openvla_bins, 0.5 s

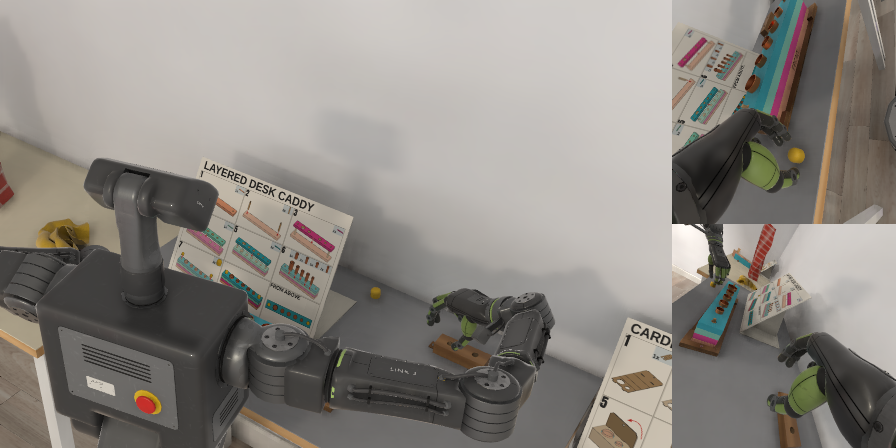R 215 211 1700, -31 63 71, -57 -72 39, 50, tips 15 14 125, 24 80 126, 7 79 126, -10 40 66, -21 39 59. L -384 227 1871, -4 72 69, -99 7 -13, 41, tips 15 -18 124, 24 -74 125, 6 -74 125, -10 -40 66, -22 -39 60. Base. Camera 1300, 4 -82 -57

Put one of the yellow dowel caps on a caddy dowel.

128 128 128 128 128 128 134 128 128 128 128 128 128 128 128 128 128 128 128 128 128 128 127 139 136 128 128 128 65 128 123 128 128 134 128 128 134 128 128 128 128 128 128 128 128 128 128
